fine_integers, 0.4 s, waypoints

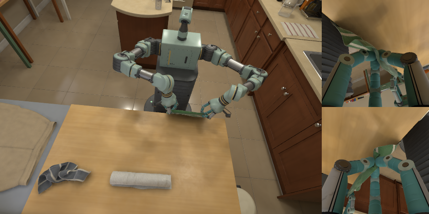R 507 -31 969, 6 24 -97, -100 1 -5, 2, tips 0 -9 143, 8 3 142, -9 4 143. L 507 175 967, 6 -47 -88, 100 3 5, 0, tips 0 10 144, 4 -3 142, -6 -4 143. Base. Camera 1111 -108 1848, -58 1 -82, -8 99 7
50713,-3077,96872,-20585,20735,1993,203,0,-892,14330,766,339,14235,-896,386,14288,50747,17510,96719,19084,19472,-4224,0,0,1023,14360,441,-325,14236,-561,-391,14339,0,0,0

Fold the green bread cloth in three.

54436,-3066,95486,-20560,20644,1887,1206,0,884,13215,-1390,-819,12602,1505,-883,12542,54505,17540,95368,19049,19451,-4147,1575,0,-785,13260,-1675,997,12468,1718,1039,12395,-5,3,-2
